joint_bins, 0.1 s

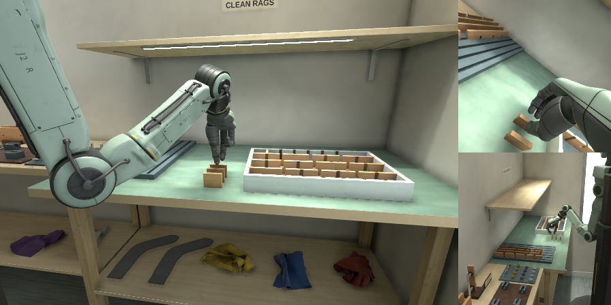R joints -17 5 121 24 -96 -34, 483 222 70, 0 0 -100, 51 86 0, 16, tips 19 39 149, 30 74 150, 8 74 150, -13 48 80. Torso joints 620. Base. Camera 255 -464 295, 35 89 -28, 93 -37 -2

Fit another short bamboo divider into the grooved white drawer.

128 126 126 128 131 127 36 128 128 128 128 128 128 128 128 128 128 128 128 128 128 128 128
